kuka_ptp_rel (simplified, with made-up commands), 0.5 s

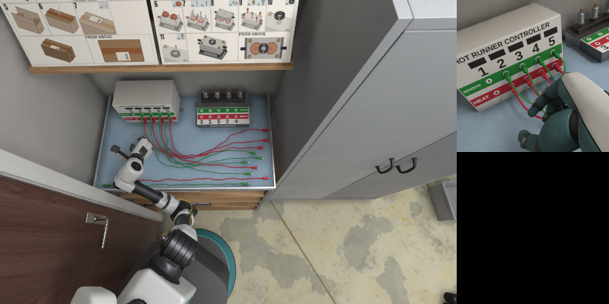R joints 18 16 116 -25 -94 105, 501 -412 1027, 73 -6 -68, -13 -99 -5, 11, tips 15 29 124, 15 65 125, 6 43 74, -10 40 66, -21 39 60. Torso joints 354. Base. Camera -114 -293 2094, 20 -28 -94, -83 -56 -1

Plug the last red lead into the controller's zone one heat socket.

PTP_REL {A1 -20.58, A2 7.88, A3 17.69, A4 20.49, A5 14.03, A6 -10.85}
GRIP(10.4)
